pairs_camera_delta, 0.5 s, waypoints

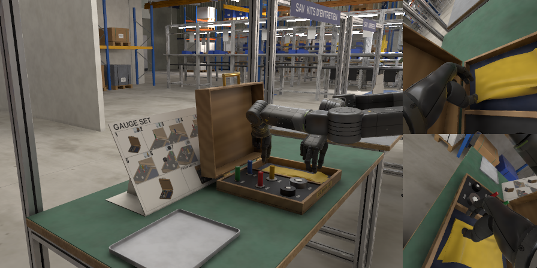R 410 120 1223, 0 97 23, -71 16 -69, 34, tips 15 22 124, 23 71 125, 6 72 125, -10 40 66, -21 39 60. L 250 92 1349, 1 97 23, -31 22 -93, 35, tips 15 -22 124, 24 -72 125, 6 -72 125, -10 -40 66, -21 -39 59. Base. Camera 473, 0 -97 -23

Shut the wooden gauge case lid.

R: position x=+94 y=-66 z=+107 rotation rx=-0.1 ry=+12.2 rz=+3.0 grip=+1 thumb thumb_x=+0 thumb_y=+0 thumb_z=+0 index index_x=+0 index_y=+0 index_z=+0 middle middle_x=+0 middle_y=+1 middle_z=+0 ring ring_x=+0 ring_y=+0 ring_z=+0 little little_x=+0 little_y=+0 little_z=+0 | L: position x=-43 y=-159 z=-94 rotation rx=+17.8 ry=-22.4 rz=+11.5 thumb thumb_x=+0 thumb_y=+0 thumb_z=+0 index index_x=+0 index_y=-1 index_z=+0 middle middle_x=+0 middle_y=+0 middle_z=+0 ring ring_x=+0 ring_y=+0 ring_z=+0 little little_x=+0 little_y=+0 little_z=+0 | base forward=+0 left=+0 turn_left=+0.0
